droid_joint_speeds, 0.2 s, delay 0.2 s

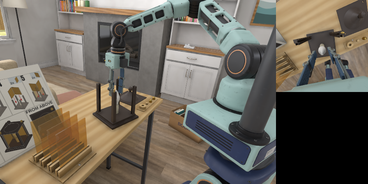R joints 18 60 70 103 117 -66 55, 471 237 946, 2 1 -100, 31 -95 0, 48. Torso joints 404. Base. Camera -228 571 1277, 77 -51 -39, -52 -85 8

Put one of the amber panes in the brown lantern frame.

[0.13, -0.17, 0.42, 0.14, 0.11, -0.07, -0.41, 0.70, -0.002, 0.000, 0.000, 0.00]
